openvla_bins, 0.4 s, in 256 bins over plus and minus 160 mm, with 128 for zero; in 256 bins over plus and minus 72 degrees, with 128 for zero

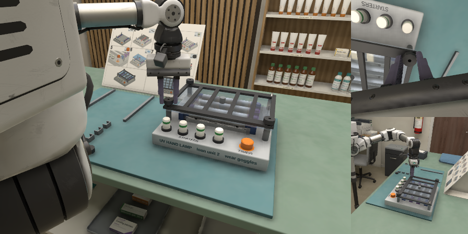R -19 -51 667, -1 88 48, -100 2 -5, 27. Base. Camera 394, 1 -88 -48

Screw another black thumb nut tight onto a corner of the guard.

128 128 129 127 202 169 50 128 128 128
